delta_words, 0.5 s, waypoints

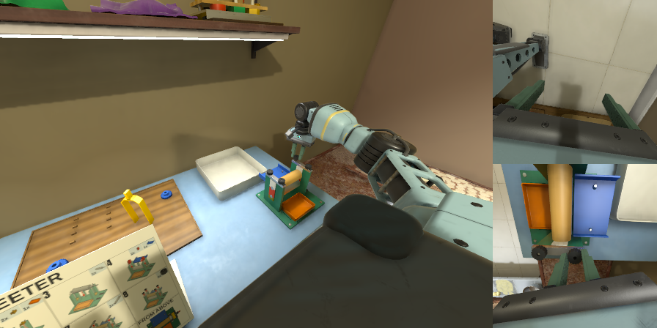R 235 419 638, 0 100 0, -77 0 64, 25. L -258 1029 -284, 1 100 0, -83 0 -55, 110. Base. Camera 1446, 0 59 81, 100 0 0

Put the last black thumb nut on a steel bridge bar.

R down 1 tipaway 0 close 8 L right 0 B500500500
